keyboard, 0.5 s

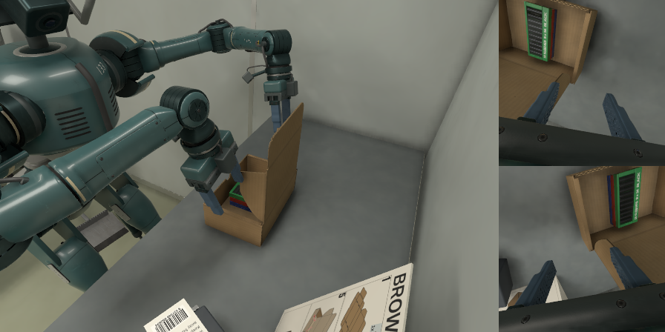R -33 420 463, 31 95 8, 43 -22 88, 78. L 101 413 737, 13 95 -29, 43 21 88, 63. Base. Camera 596, 2 60 80, 100 -3 0

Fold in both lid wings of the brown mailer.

R> a14 r33 s44 i4 e10 j2 L> d10 r76 s27 i4 l2 x63
